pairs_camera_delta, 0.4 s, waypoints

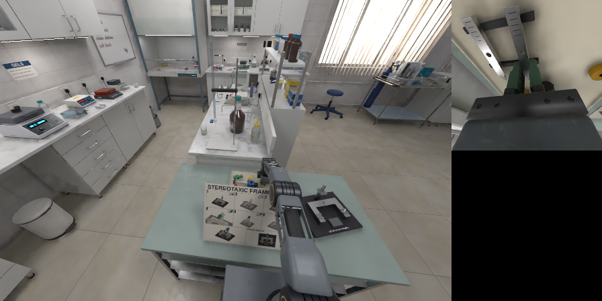R 251 210 1011, 2 71 71, -13 70 -70, 13. Base. Camera 830, 0 -77 -63

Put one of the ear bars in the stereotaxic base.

position x=+22 y=-6 z=-45 rotation rx=-0.2 ry=-1.5 rz=-1.2 grip=-13 | base forward=+0 left=+0 turn_left=+0.0
